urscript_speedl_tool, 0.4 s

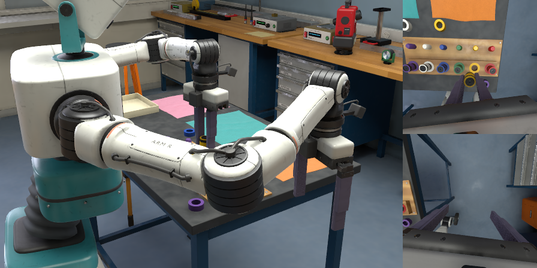R 232 513 829, 0 100 0, 35 0 -94, 128. L 2 520 1167, -1 100 0, 67 1 -74, 31. Base. Camera 628, -1 39 92, 100 2 0

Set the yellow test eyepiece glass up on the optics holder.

speedl(in_tool([0.000, 0.000, 0.000, 0.00, 0.00, 0.00]), a=5) # right
rq_move(0) # right
speedl(in_tool([0.006, 0.043, 0.102, 0.00, 0.00, 0.00]), a=5) # left
rq_move(205) # left
set_base([0.000, 0.000, 0.000])
